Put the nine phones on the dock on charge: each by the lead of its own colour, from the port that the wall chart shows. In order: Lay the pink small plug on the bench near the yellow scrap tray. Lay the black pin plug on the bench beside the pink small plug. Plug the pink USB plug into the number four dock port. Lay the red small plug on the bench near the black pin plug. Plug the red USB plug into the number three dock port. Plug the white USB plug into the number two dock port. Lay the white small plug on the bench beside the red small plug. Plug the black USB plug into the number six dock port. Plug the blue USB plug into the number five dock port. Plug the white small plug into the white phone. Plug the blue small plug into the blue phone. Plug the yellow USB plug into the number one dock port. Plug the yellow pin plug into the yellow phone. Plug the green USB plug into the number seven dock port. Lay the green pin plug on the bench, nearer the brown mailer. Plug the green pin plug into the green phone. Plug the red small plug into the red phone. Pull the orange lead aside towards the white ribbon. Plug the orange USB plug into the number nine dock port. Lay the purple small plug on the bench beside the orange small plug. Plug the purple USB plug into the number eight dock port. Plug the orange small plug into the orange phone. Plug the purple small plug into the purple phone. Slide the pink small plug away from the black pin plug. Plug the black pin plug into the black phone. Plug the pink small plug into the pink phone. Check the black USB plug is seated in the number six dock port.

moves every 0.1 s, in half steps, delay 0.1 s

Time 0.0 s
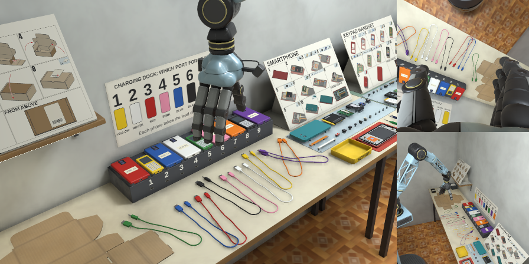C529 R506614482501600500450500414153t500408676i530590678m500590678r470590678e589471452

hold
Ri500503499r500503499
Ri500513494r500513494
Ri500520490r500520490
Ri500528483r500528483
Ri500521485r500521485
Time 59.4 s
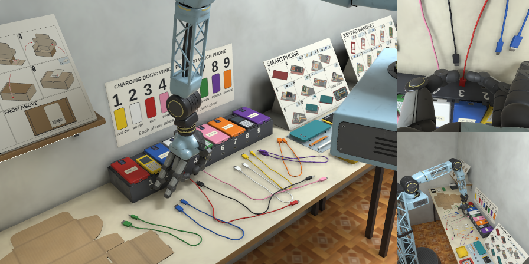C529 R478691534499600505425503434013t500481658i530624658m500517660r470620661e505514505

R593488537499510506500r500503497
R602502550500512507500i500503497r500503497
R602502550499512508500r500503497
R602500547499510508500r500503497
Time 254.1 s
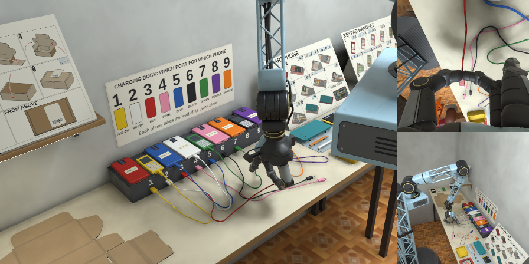C529 R541681510506600508452496588000t500488658i530602674m500507661r470595676e543500532

R449440546497444500500m500483489
R445448539497444500500t500511493i500507495m500482488r500502499
R436458528499444498500i500508495r500503499
R426470516499444498500t500512493m500481487
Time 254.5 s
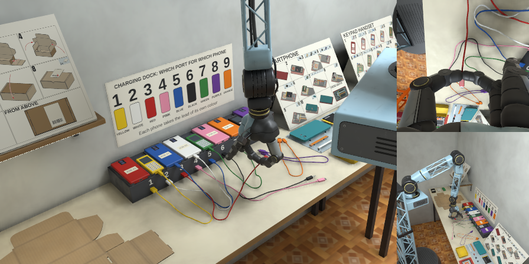C529 R530671518502600508423497564000t500488658i530602674m500507661r470596675e534488520

R420480505499442498500t500512492
R418486502499444498500m500480486
R414486500499444498500
R413486498499442498500t500513491i500501499m500478485r500499500
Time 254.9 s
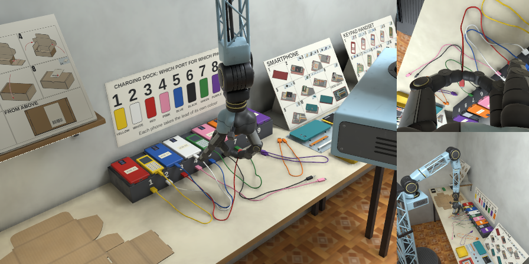C529 R513666519500600507403498525000t500488658i530609670m500507661r470598675e521483505

R412488494499444498500t500514491i500500499m500478484r500498501
R406492486499444498500
R399498476499446498500
R394504468499448498500i500504498r500498501
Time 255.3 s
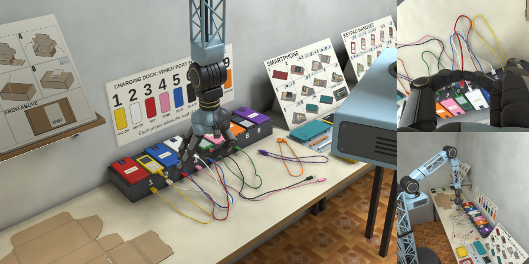C529 R490664517499600505403500477000t500488658i530603673m500507661r470596676e508484490

R393508460499452498500e450524440
R396510454499456498500e450528437
R398518457499464496500e451540444
R399534471499476496500i500499500e449558453
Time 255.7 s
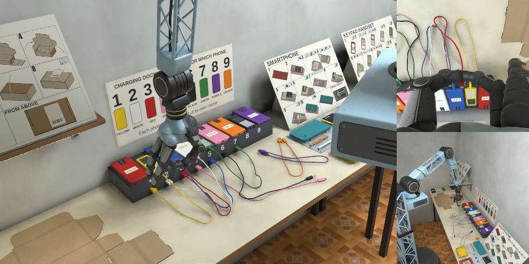C529 R467667508500600503416502446000t500488658i530608670m500507661r470595676e497490477

R405552487499488496500
R414568497498498497500i500498501
R430562505t500513492i500495503m500479486r500499500
R454542518501502502500t500514491i500494503m500478484
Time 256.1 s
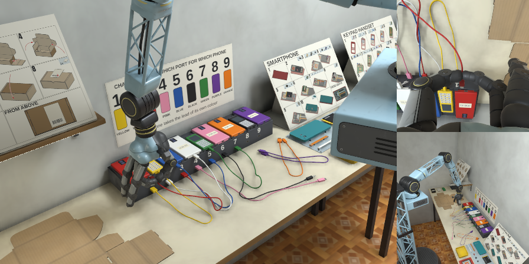C529 R448680507504600502419504442000t500488658i530605672m500507661r470595676e488508472

R475520520i500496502m500478485
R489510513t500512492i500497501m500480486
R495504506t500511493i500496502m500481488
R498502504t500508495i500495502m500486491r500498501
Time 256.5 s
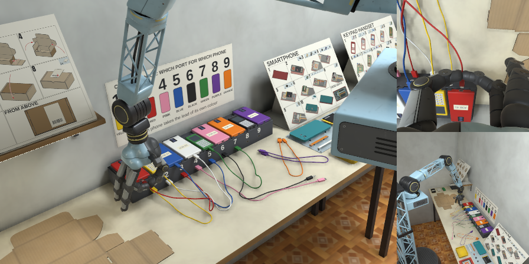C529 R444683510503600502418504442000t500488658i530600674m500507661r470594676e486513472

Rt500507496i500495502m500488493r500499501
R500500500t500506496i500497501m500490494r500500501
R500500500t500505497i500502499m500492495r500505498
Ri500506497m500491495r500507497
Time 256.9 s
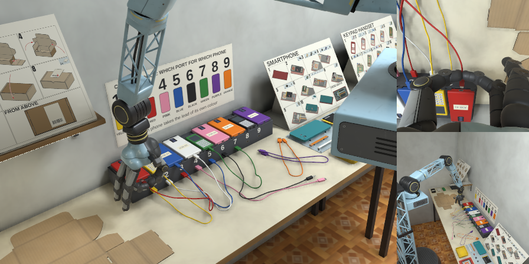C529 R444683510503600502418504443000t500488659i530595676m500507661r470594677e487513473

hold
Rt500506496m500490494r500503498
Rt500507496i500501500m500489493
R499500506496500498500i500498501m500488493r500499500
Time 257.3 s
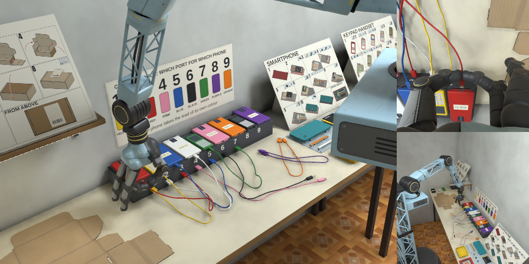C529 R444683510503600502418504443000t500488659i530600674m500507661r470600674e487513473

R495500513494500495500i500496502r500497501
R493500517495500496500
R494504512i500497501r500496502
R496504508
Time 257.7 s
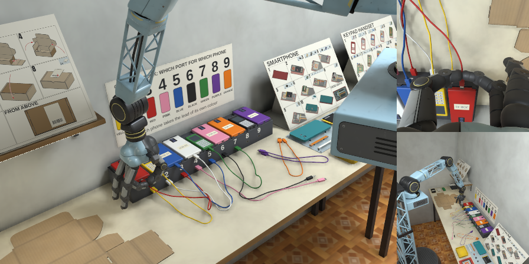C529 R443683513505600499418504442000t500488659i530597675m500507661r470597675e487516475

R495506506
R493504507
R494500509
R494498509t500508495i500499501m500487492
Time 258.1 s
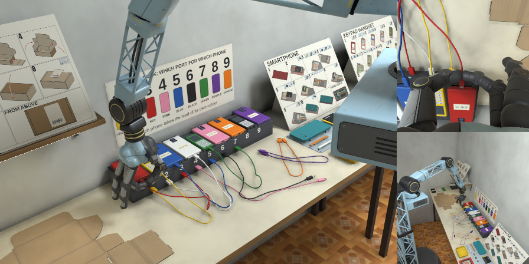C529 R442684514505600499418504442000t500488659i530595676m500507661r470595676e487518476

R494498509t500509494m500485490
R494498509t500511493m500483488
Rt500512492m500481487
Rt500513492m500480486
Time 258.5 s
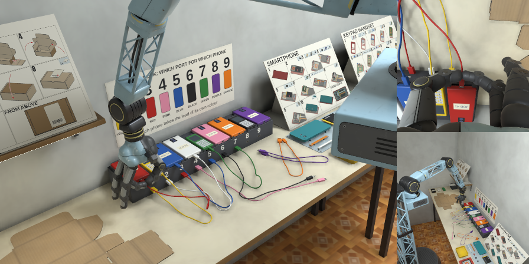C529 R442684514505600499418504442000t500488659i530595677m500507661r470595676e487518477

Rt500513491i500501499m500479485r500501500
Rt500514491
Rm500478484
Rt500515490m500477483
R497496507
R501494502
R503492500498498501500
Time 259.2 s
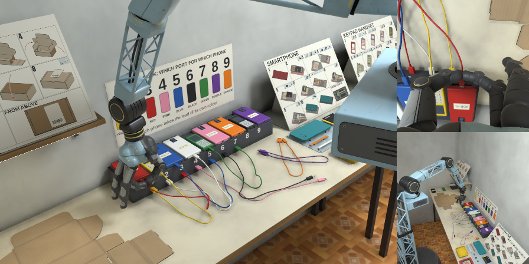C529 R442684514505600499418504442000t500488659i530595676m500507662r470596676e487518477

R500494503496500505500i500499501r500499500
R498498504498500504500t500513491m500478485r500498500
R497500507504500495500t500515490m500477483
hold
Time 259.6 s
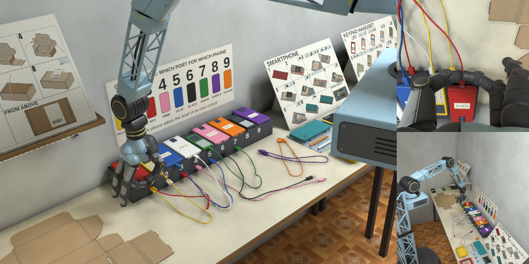C529 R442683514503600498418501442000t500488659i530595676m500507662r470595676e488516479

R495498506500500503500
R494496509
R495496511
R493496507502500499500
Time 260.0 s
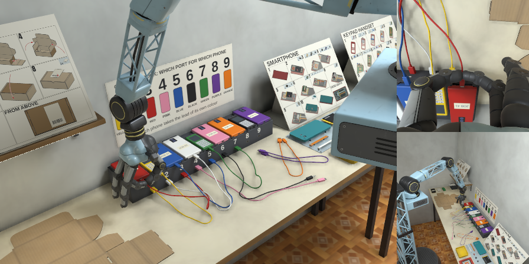C529 R442684514504600498418502442000t500489659i530595677m500507662r470594676e488517478

hold
hold
R494498509
hold
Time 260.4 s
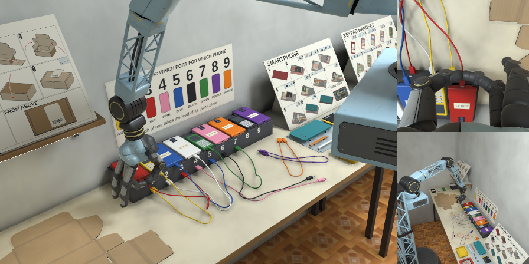C529 R442683514505600498418503442000t500489659i530595677m500507662r470594676e488517478

hold
hold
R491496511501498502500
R489496515
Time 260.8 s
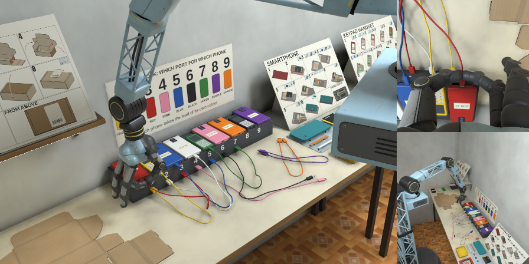C529 R442684515505600498418503442000t500489659i530595677m500507662r470594676e487518478

R489496515
hold
hold
R498498504
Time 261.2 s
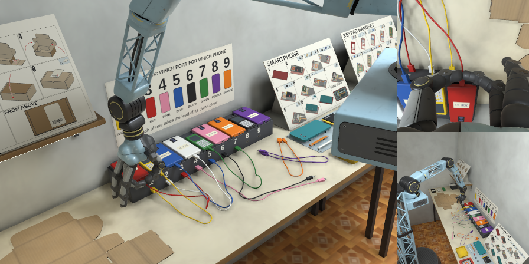C529 R441684515505600498419503442000t500489659i530595677m500507662r470594676e488518478

R503500498
R504500495
Rt500513491m500478485
Rt500511492i500499500m500481487
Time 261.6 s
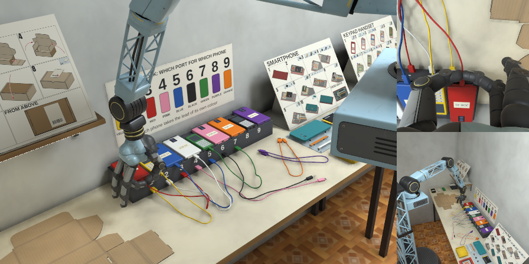C529 R441684515505600499419503442000t500489659i530595677m500507662r470594676e488517478

Rt500513491m500479485
Rt500514491m500477484
Rt500515490i500501500m500476483
Rt500514490m500477483r500501500
Rt500509493i500509496m500484488r500508496
R502500499t500500497i500517491m500498495r500517491
R503500498t500493500i500528482m500508498r500522487
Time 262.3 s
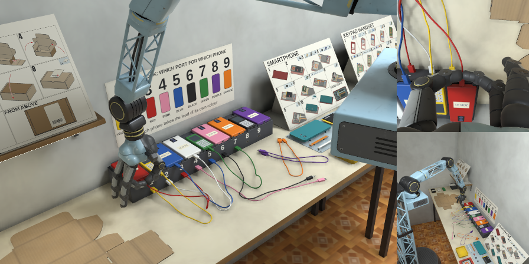C529 R441684515505600499419503442000t500489659i530596676m500507662r470596675e488517478

R507498495t500492500i500521485m500510499r500517489
R509492491t500493500i500511491m500511500r500513490
R511482487t500497500i500505496m500505501r500510492
R518456484m500501500e507452485
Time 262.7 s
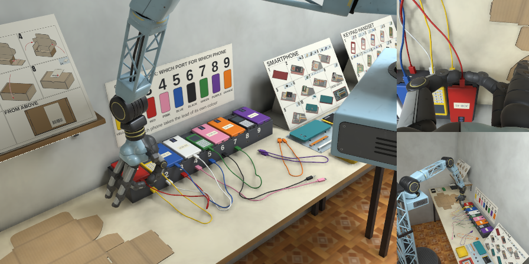C529 R443683514505600498419503442011t500482658i530620661m500516660r470618662e488516478

R533434484499500498500e516428484
R566430492i500504496m500499500e530414501
R596442508500500500500e544414520
R612466533501502502500i500503497e551434547
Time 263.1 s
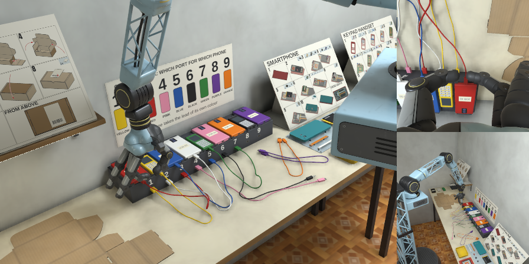C529 R453670511505600499419503441013t500481658i530622659m500517660r470625656e494497477

R616488553501504504500i500503497e553458568
R614500564501504504500e557474580
R615502565502504503500
R617502564502504503500
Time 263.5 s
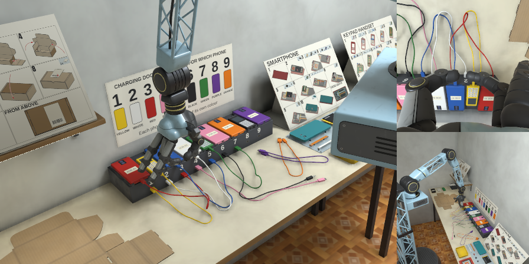C529 R475667520501600500418501443013t500481658i530621660m500517660r470625656e504491489

R615502565501504504500i500503497
R615502565501504504500
R614502564502504503500
R611500563502504503500i500503497
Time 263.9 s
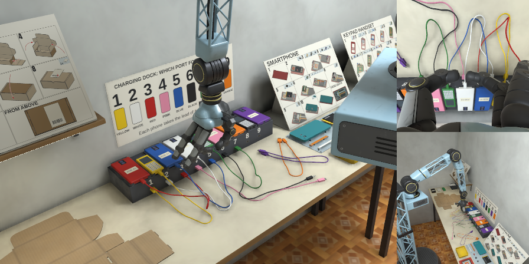C529 R500668534498600501416499445013t500481658i530620661m500517660r470625656e521487509

R610500562502504503500
R610500562502504503500i500503497
R609502560503504505500i500503497
R609502560502504506500i500506494
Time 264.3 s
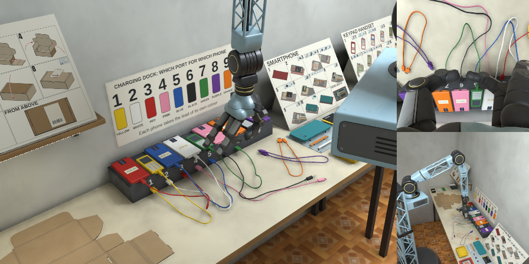C529 R524668547495600503415498448013t500481658i530618662m500517660r470625656e542486524

R612502560501504504500
R608510563502502503500
R607522564502502503500
R600540561
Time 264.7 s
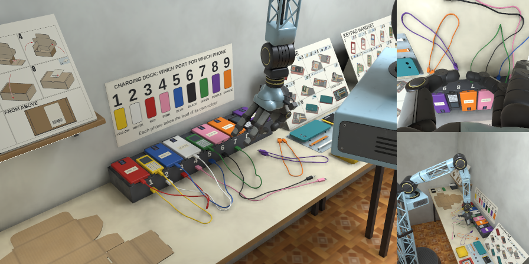C529 R551669562492600505414496449013t500481658i530619662m500517660r470625656e574489539

R590556561501502502500
R568554547
R544538530
R523522518
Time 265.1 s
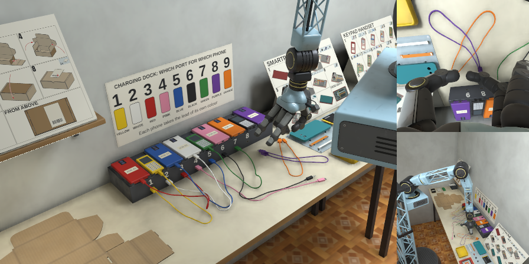C529 R567679573491599505413494450012t500481658i530619662m500517660r470625656e587498546

R510512507
R503504505
R501502502
hold
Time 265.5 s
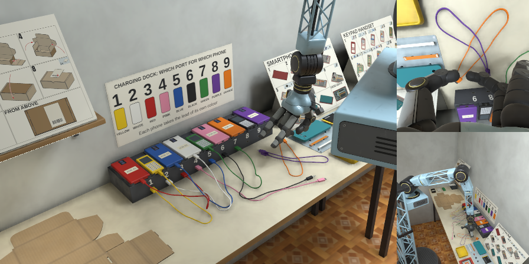C529 R571683576491599506413495450012t500481658i530619662m500517660r470625656e590502547

hold
R498530497500502500500t500499500m500501500
R497560495501504502500
R498574497501504502500i500503497
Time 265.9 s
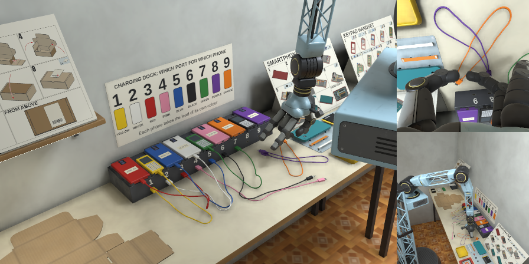C529 R570687575491599506413495451013t500481658i530619662m500517660r470625656e590504548

R500568500m500501500
R500550497i500506495
R499530498
R500516500i500508493
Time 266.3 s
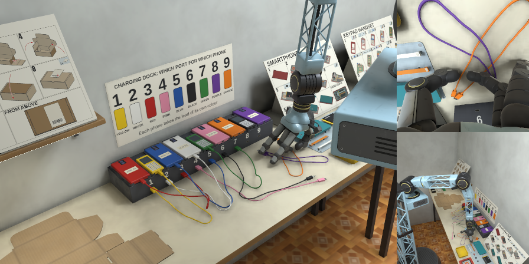C529 R570700575490599506412494453015t500480658i530620661m500518660r470625656e589517552

R502510499i500503497
hold
hold
Rt500498501
hold
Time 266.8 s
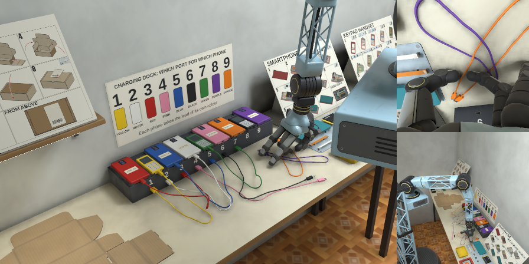C529 R570701575490599507412495452014t500481657i530624657m500518660r470625656e589519552

R500502500
Rt500498502
R500502500500500500500t500500501m500498500
Rt500504501m500495500
hold
Rm500495500
Rt500503501m500495500
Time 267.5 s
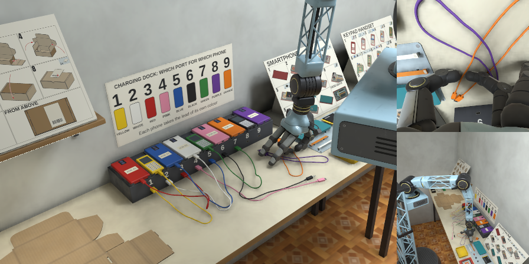C529 R570701576491599507412495453007t500484657i530624657m500514660r470625656e588519552

Rt500503501m500495500
Rt500503501m500495500
Rt500503501m500495500
Rt500504500m500495500
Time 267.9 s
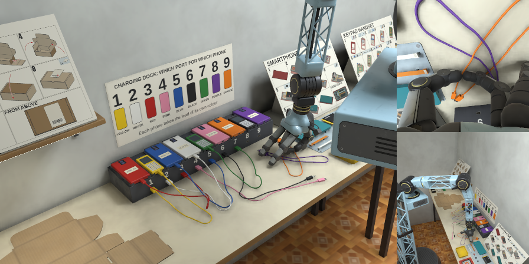C529 R570701576491599507412495453000t500487657i530624657m500508660r470625656e588519552

Rm500495500
Rt500504500
Rt500501499i500499501m500497498r500499501
Rt500503498i500495505m500493496r500494505
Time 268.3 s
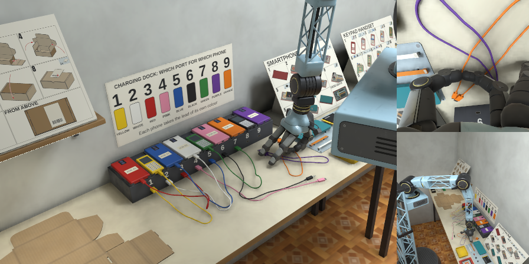C529 R570701576490599507412495453000t500488658i530624657m500507661r470625656e588519552

Rt500505497i500493506m500491495r500493506
R502502496i500493506m500491495r500493506
R511492485498500504500i500492506r500492506
R524482468496500505500i500492506r500492506
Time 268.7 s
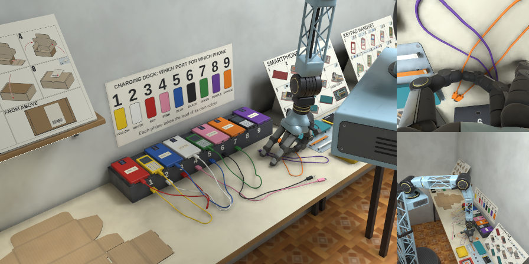C529 R571701574490599506412494453000t500488658i530616664m500507661r470617664e591519552

R538482456496498508500i500492506r500492506
R542490445494498512500i500492505r500492505
R540496449494498512500i500493504r500492505
R533498460494500509500r500493504
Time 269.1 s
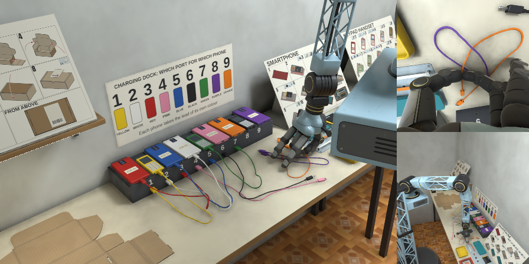C529 R579698564483598503413486452000t500488658i530606671m500507661r470607671e609516552

R519500474496500505500i500494503r500492504
R510500486498500504500t500504498i500494503m500493496
R504500495t500502499i500496502m500495498r500497501
Ri500501499r500502499
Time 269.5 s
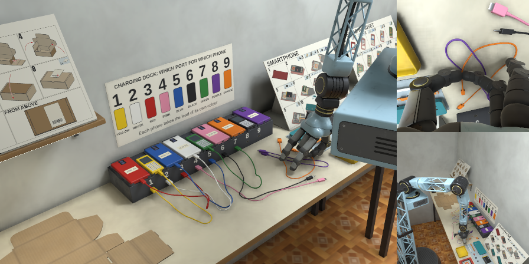C529 R582698560480598501414483452000t500488658i530600674m500507661r470599674e616517551

Ri500504498m500495497r500505497
Ri500505497r500506497
Ri500505497r500505497
R502500499
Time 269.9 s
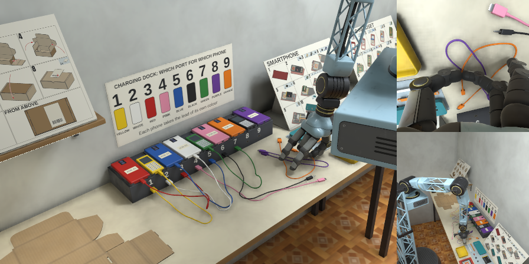C529 R582698560480598501414483452000t500487658i530605671m500507661r470605671e617517551

Rr500502499
Rt500500499i500506497m500500498r500506497
R500500500t500495500i500512492m500508499r500512492
Rt500491500i500515489m500513499r500515488
Rt500491500i500513490r500513490
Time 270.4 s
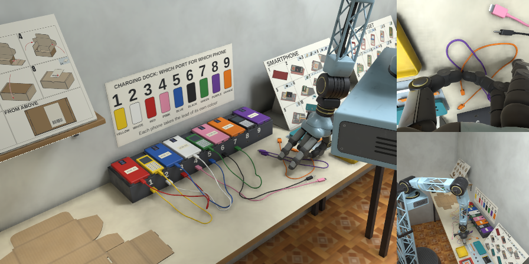C529 R582698560480598501414483452006t500484658i530617664m500513660r470616664e617517551

hold
hold
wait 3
R500498500
R500494500
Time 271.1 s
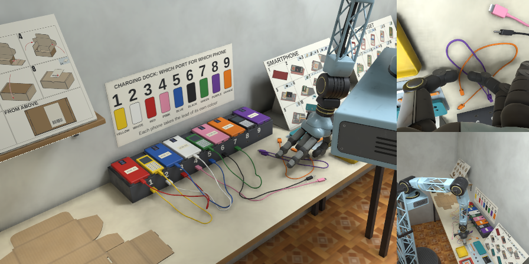C529 R582698560480598501414483452019t500478658i530623658m500520660r470625657e617517551

R500486500
R500456500
R498422501
R495400506
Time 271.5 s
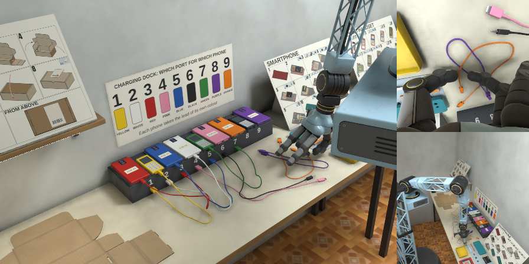C529 R582694560480598501414483452019t500478658i530623658m500520660r470625657e617513550

R487398516500500497500
R465430547501502494500
R441470579503504490500
R430496594505506489500
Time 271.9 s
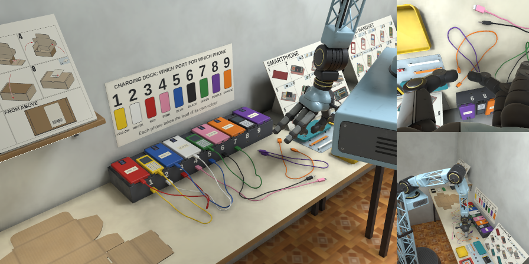C529 R578674565482598503413485453019t500478658i530623658m500520660r470625657e612494544

R428506595505506489500
R438530581506506491500
R450558565504504492500
R469562542
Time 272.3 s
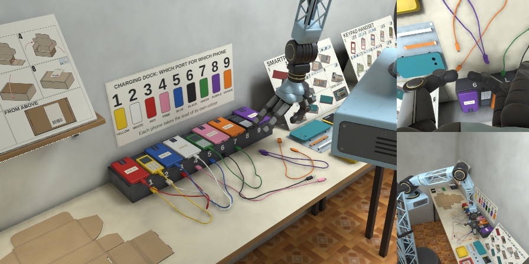C529 R564676585489599506410493456019t500478658i530623658m500520660r470625657e591499546

R483550522
R496530508
R500516503
R500508500
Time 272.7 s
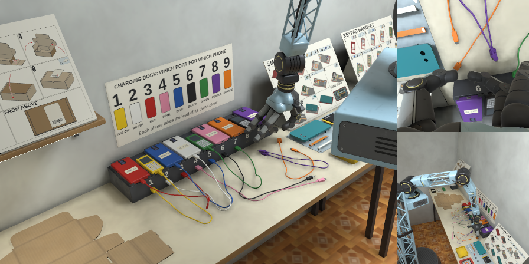C529 R560687591491599506410495457019t500478658i530623658m500520660r470625657e584510549

hold
hold
R503522498
R506546498501502502500
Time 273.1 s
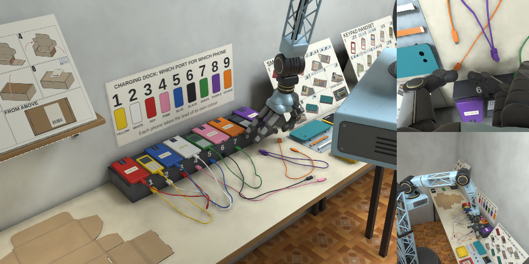C529 R560688591491599507410495457019t500478658i530623658m500520660r470625657e584511550

R506552498
R503542500
R502532499502500499500
R500524500
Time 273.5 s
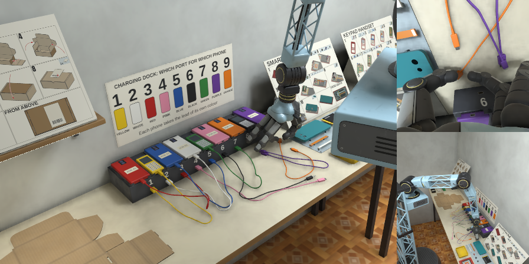C529 R561698591490599507410494458019t500478658i530623658m500520660r470625657e584520552

R499516498
R499508498
R500502500
hold
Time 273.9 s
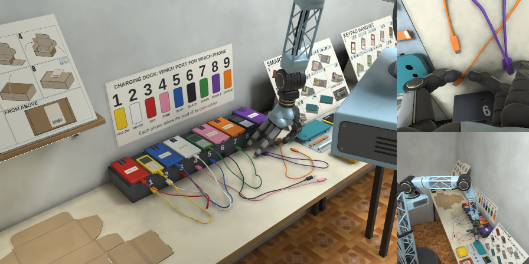C529 R561701591491599508410495458019t500478657i530623658m500520660r470625657e583523552

hold
Rt500504501m500497500
Rt500505501m500495500
Rt500505501
Rt500504500m500495500
